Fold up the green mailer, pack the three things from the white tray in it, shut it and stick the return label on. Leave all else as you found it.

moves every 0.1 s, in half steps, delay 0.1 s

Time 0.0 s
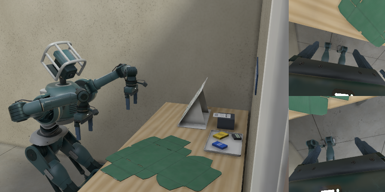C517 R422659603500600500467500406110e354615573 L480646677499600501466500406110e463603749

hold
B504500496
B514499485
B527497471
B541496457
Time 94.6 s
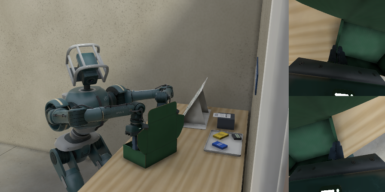C517 R488674591493599491430488430000e425619562 L529671634509599508430512430007e537630702

L501506498
L503518497
L503528497
L503532499
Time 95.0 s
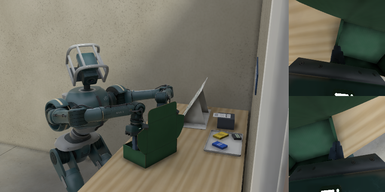C517 R488674591493599491430489430000e425619562 L529672634509599508430512429000e537630702

R498522499 L501532498
R500500500 L501538498
R499472502 L503542499
R504448502 L502524501e500500504
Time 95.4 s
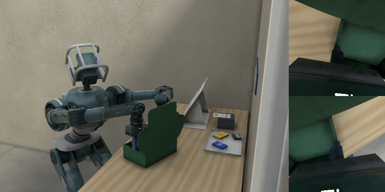C517 R488674591493599491430488430000e425619562 L529675634510599508430512429000e537632702

R504444500 L502504501
R504466500 L502482501
L502460501e496472498
L500448500e494456499
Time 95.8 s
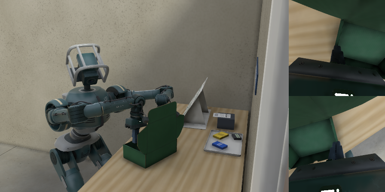C517 R488664591492599491430488430000e425615563 L529674634509599509430513430000e537630702

L498454499e493456501
L500474500e496476500
Le498492499
L500500500
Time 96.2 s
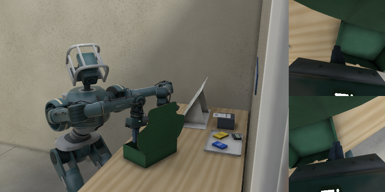C517 R488664591492599491430488430000e425614563 L529665634509599508430512430000e536623702

hold
R500500500500502500500
hold
hold
hold
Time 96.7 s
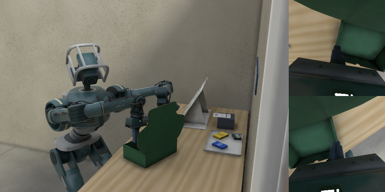C517 R488664591492599491429488430000e425614563 L529665634509599508430512429000e535622702

hold
R497500501
hold
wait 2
R461496489503500499500 L516506527498488499540
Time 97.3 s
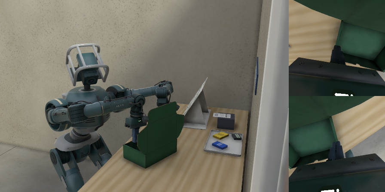C517 R488664592492599491430488430000e425614563 L529665634509599508430512430000e536623702

R421490477503500497500e424492454 L536510556496476498540
R393486468504500495500e396494443 L554512578493466497540
R383484468503498497500e384500446 L567512584491460496540
R375484464505498498500e373502455 L580512585492454494540
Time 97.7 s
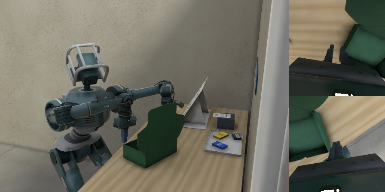C517 R471662587495600493429492430000e412613556 L537667646509599506445510417026e535625713

R375484464505500498500 L586510581494452493540
R374484464505500498500 L593506576494450493540
R375484464505500498500 L595504570493450490532
R375482464504500495500 L599504568494450489500
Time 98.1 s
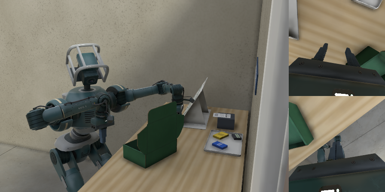C517 R445658579498600496430496429000e384615548 L556668662512599505477507403062e532629730

R378484464503498497500 L597502562496450489500e493504519
R387486468505498498500 L587502551498456490500e496498509
R409488473 L568502538499466493500e500498500
R448494485 L540502523500480496500
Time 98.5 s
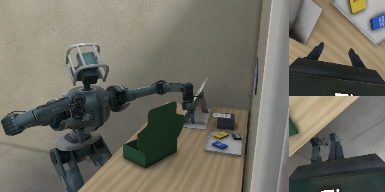C517 R422655572501600500430500429000e356622550 L575669674517598507511505401080e530631735

R481496493 L515500507
hold
hold
hold
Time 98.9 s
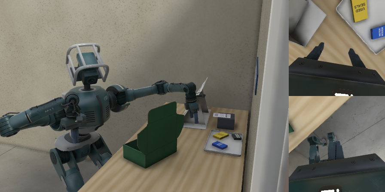C517 R417654571501600500430500428000e349625552 L578669676518598508517505402080e530631735

hold
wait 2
B499501495
B495506482
B491512463
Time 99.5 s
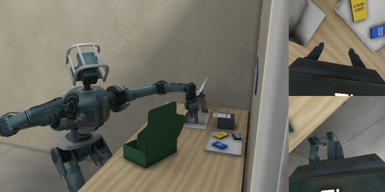C517 R416654571500600500429500429000e348624552 L578669674518598508516505401080e531631734

B487517448
B486520439
B485520440
B487517447
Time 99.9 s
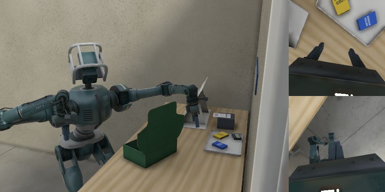C517 R402654580500600500419500441000e334625569 L578669658519598505500505400080e539631725

B491512462
B496506481
hold
hold
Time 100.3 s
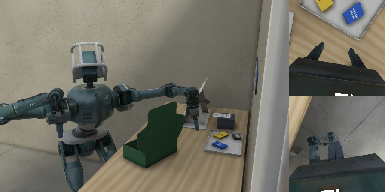C517 R395654587500600499414500449000e324625586 L577669648519598503491505401080e546631717

hold
hold
hold
L528502511499486497500
L558502522501470494500
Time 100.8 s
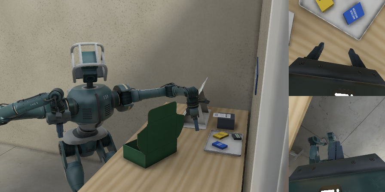C517 R395654587500600500414500448000e324624585 L577669648519598503491505401080e546631717

L584504532500458491500
L596504536500452491500
L602506541501448489500
L601510544501448487500
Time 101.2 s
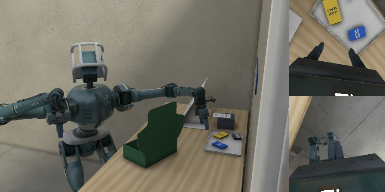C517 R395654587500600499414500448000e324624585 L592670654523597509519505402080e546631714

L597516552501448487500e503498466
L589518554501452487500e501496465
L573520551501458487500e501498470
L553518542501468489500
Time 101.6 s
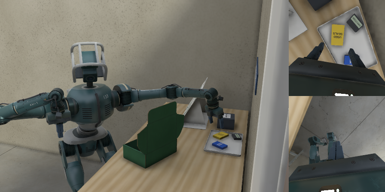C517 R395654587500600499414500448000e324624585 L613673664525595519553503415080e546631707

L528510524501484494500
L511504510502494496500
hold
hold
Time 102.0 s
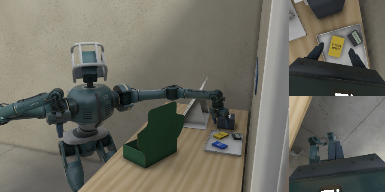C517 R395654587500600499414500448000e324624585 L620675670527594523565500424080e547631704

hold
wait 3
L500498500
hold
hold
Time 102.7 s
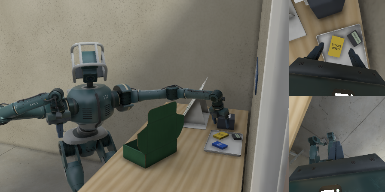C517 R395654587500600500414500448000e324624585 L620675669527593523565500424080e547631704

hold
L503528499500504500503
L504554500500506500500
L504564502500506500500
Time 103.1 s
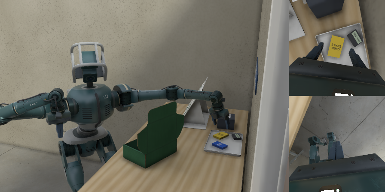C517 R395654587500600500414500448000e324624585 L620678669527593523564500423083e547632704

L503556499
L502546501500502500500
L502540501
L500524500
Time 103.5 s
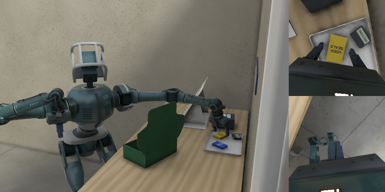C517 R395654587500600500414500448000e324624585 L621690669528593523562500422083e547636705

hold
hold
L500498500500500500497
hold
hold
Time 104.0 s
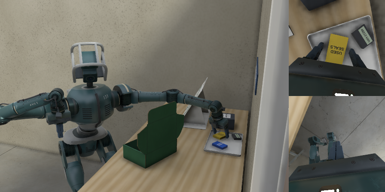C517 R395654587500600500414500448000e324624585 L620691669528593522562500422083e547637705

hold
L500500500500500500497
hold
L500500500500500500497
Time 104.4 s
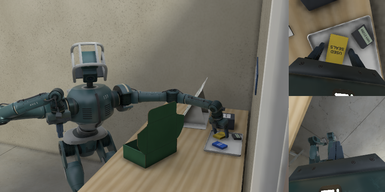C517 R395654587500600500414500448000e324624585 L620691669528593522562500422078e547637705

hold
L500500500500500500497
hold
L500500500500500500497
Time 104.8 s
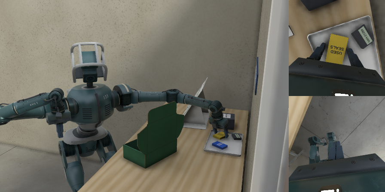C517 R395654587500600500414500448000e324624585 L620691669528593522562500422072e547637705

hold
L500500500500500500497
hold
L500500500500500500497
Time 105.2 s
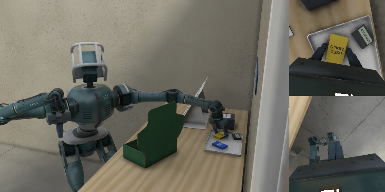C517 R395654587500600500414500448000e324624585 L620691669528593522562500422066e547637705

hold
L500500500500500500497
hold
L500500500500500500497
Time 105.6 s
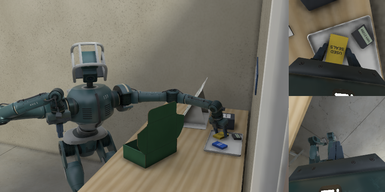C517 R395654587500600500414500448000e324624585 L620691669528593522562500422060e547637705

hold
L500500500500500500497
hold
L500500500500500500497
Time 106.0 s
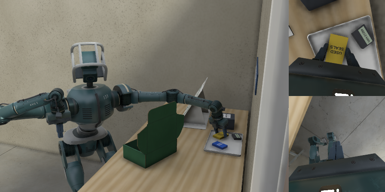C517 R395654587500600500414500448000e324624585 L620691669528593522562500422054e547637705

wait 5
L495470497499502502500
L485442489499506502500
L454432470497518503500
L423442451497532507500e495478544
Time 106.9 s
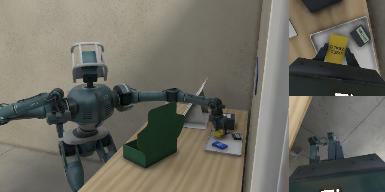C517 R395654587500600500414500448000e324624585 L619686669528594522561500421054e547636706

L403452448496538509500
L393458455498540510500
L386464465498542508500
L381470471498542508500
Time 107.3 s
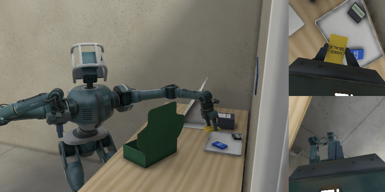C517 R395654587500600500414500448000e324625585 L601675659527595512539501408054e546633715

L378476477499542506500
L377480481500542504500
L376486482500542504500e494494523
L376490482500540504500
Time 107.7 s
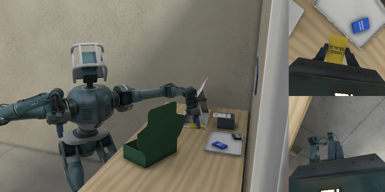C517 R395654587500600500414500448000e324625585 L576669654527596504510501400054e544633723

L378492479499542502500
L378494474500542500500
L380496464501544498500
L380500454499544497500
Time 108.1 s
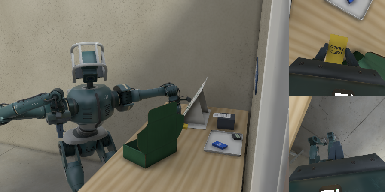C517 R395654587500600500414500448000e324625585 L551667650526596496480501402054e544632725

L387500439497544497500e510476436
L396500425497544497500
L410500412496542494500
L423502405494540495500
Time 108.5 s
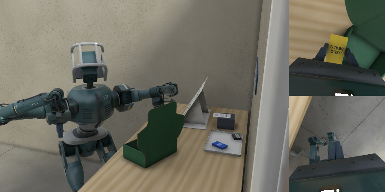C517 R395654587500600499414500448000e324625585 L528667638527595486450501413054e546628712

L443500410494532495500
L461498427495524497500
L481498456496514498500
hold
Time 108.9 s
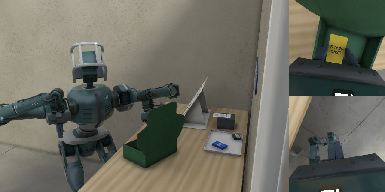C517 R395654587500600499414500448000e324625585 L515667621526594477431501427054e545625694

L499500497
hold
hold
L503528497
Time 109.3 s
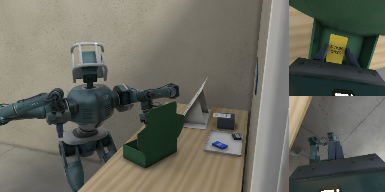C517 R395654587500600499414500448000e324625585 L514667618525593475430500429054e545625692

L507558494
L506580496e504526502
L503582499
L500572500
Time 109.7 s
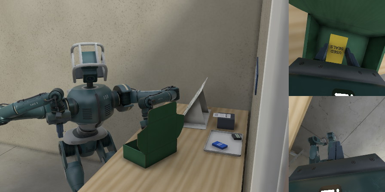C517 R395654587500600500414500448000e324625585 L515679618525594475430500429054e545629692

L500558500
L500544500
L500534500
L500518500
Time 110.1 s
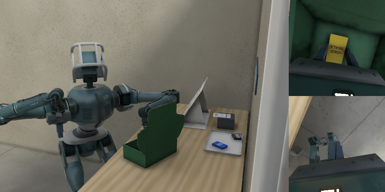C517 R395654587500600500414500448000e324625585 L515690618525593475430500429054e546634692

L500510500500500500512
hold
hold
hold
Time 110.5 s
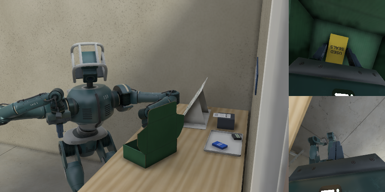C517 R395654587500600500414500448000e324625585 L515692618525593475430500429067e546636692

hold
hold
L500462500
L499424502
L499398502e497454503
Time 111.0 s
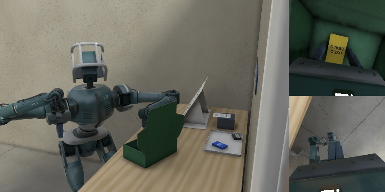C517 R395654587500600500414500448000e324625585 L515690618525593475430500429067e546635692

L509396504502502501511e496452509
L550422516
L591456536504504502500
L610476557504504502500
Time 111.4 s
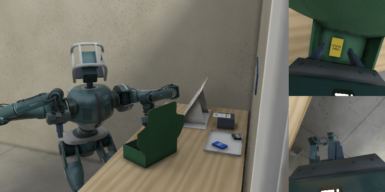C517 R395654586500600500414500448000e324625585 L519670619525594475429500430077e545627696

L608480572502504501500
L604482581502504501500
L604484581502506501500
L607490574502506501500
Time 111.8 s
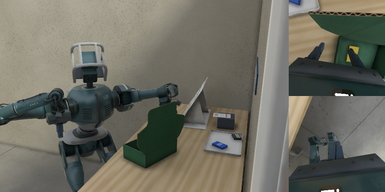C517 R395654587500600500414500448000e324625585 L541665633523594476427500432078e545631717

L614496564502504501500
L622504545502504501500
L627512526502504501500e497500505
L629520502e507492475
